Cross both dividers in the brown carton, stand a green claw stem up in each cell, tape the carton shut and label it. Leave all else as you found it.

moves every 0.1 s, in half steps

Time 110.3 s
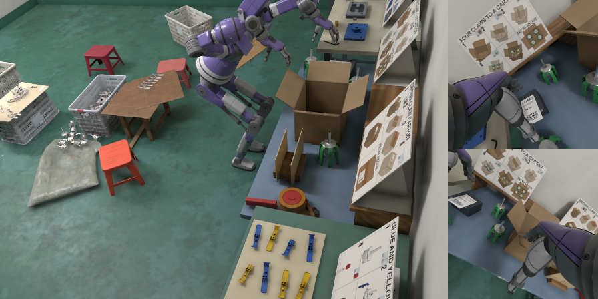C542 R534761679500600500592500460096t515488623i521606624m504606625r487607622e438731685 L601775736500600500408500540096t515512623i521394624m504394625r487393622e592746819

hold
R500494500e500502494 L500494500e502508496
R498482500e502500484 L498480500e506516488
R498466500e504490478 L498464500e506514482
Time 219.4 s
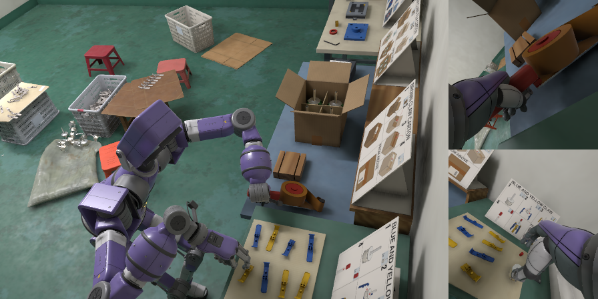C542 R474758407513599496593486467061t515509624i524585625m506585625r490541566e390748377 L497829516480598505473500404000t541427597i519468603m505472581r493475581e488751555

Li499502495m500498495r499500494
Li499503495m500498496r499500494
L500498500
L500498500502502500500
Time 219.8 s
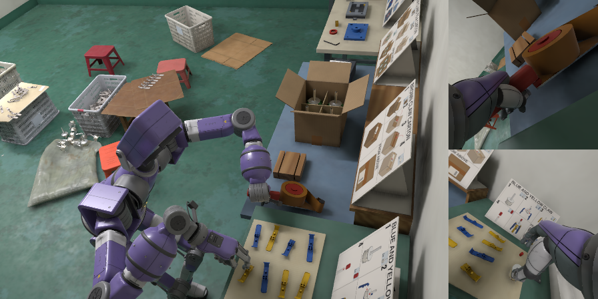C542 R474758407513599496593486467061t515509624i524585625m506585625r490541566e390748377 L497829516480598505473500404000t537426594i518469599m505470576r491475575e488751555

Lt496483477m500498495r500498495
hold
hold
Lr500499498
hold
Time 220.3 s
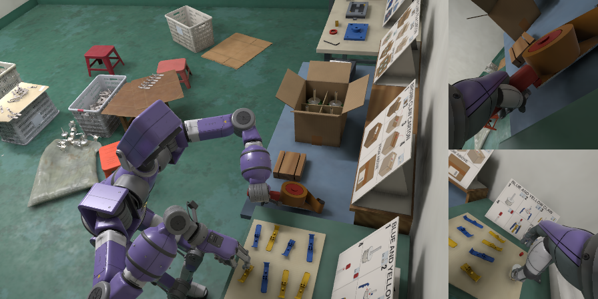C542 R474758407513599496593486467061t515509624i524585625m506585625r490541566e390748377 L497829516480598506472500404000t538426593i518469598m505469575r491473572e488751555

L500498498
hold
hold
hold
L500478500e500474496
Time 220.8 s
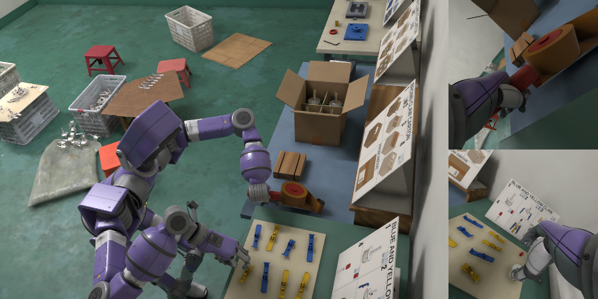C542 R474758407513599496593486467061t515509624i524585625m506585625r490541566e390748377 L497829516480598506472500404000t538426593i518469598m505469575r491473572e488751555

L500454500502502500500e498448498
L500428500500508498500e496436502
Re498496500 L500410500500516498500e490422508
L502400502500524498500e486422512
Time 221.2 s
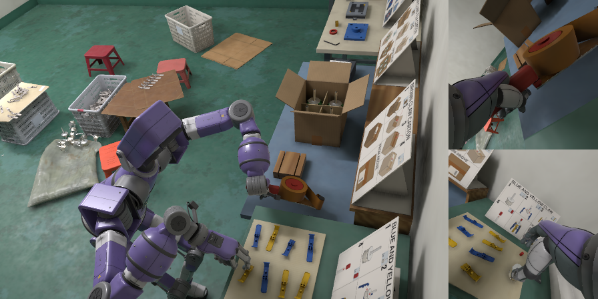C542 R474758407513599496593487467061t515509624i524585625m506585625r490541566e390748377 L497817516479598507467499406000t538426593i518469598m505469575r491473572e487739555

L504400502500530496500e482426522
L504422506498534496500
L506442510494536496500
L510464514492536494500
